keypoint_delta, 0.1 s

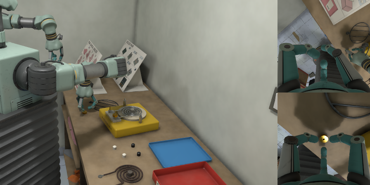R -248 730 1382, 0 100 0, 72 0 -69, 33, tips 0 -24 133, 22 12 132, -21 13 133. L -436 517 1554, 13 97 22, 95 -18 23, 10, tips 0 -1 147, 16 -9 108, -17 -9 108. Base. Camera 756, 3 40 92, 100 -8 0

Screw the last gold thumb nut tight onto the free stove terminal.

R500511499504500496497500503t500500500i500501499m500500500 L500500500500500500500500500t500500500i500500500m500500500 B500500500
